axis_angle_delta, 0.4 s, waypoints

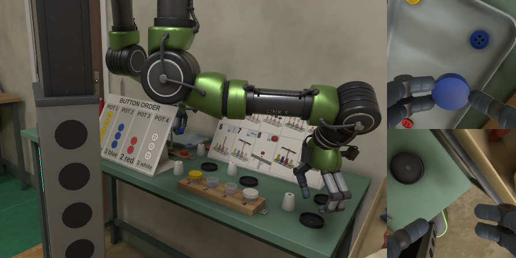R 341 -364 95, -1 -5 -100, -17 -98 5, 49, tips 0 -34 130, 12 33 132, -12 33 132. L 364 388 49, 11 16 -98, -67 -72 -19, 34, tips 0 26 128, 12 -25 130, -12 -25 130. Base. Camera -186 -779 429, 45 85 -27, 89 -46 3

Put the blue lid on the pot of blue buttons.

right gripper: 5.0; thumb: 0.0 0.0 0.0; index: 0.0 0.0 0.0; middle: 0.0 0.0 0.0
left position: -2.0 -17.0 0.6; rotation: -0.35 0.18 0.92 10.7; gripper: 2.0; thumb: 0.0 -0.4 -0.1; index: 0.0 0.3 -0.1; middle: 0.0 0.3 -0.1
base: 0.0 0.0 0.0
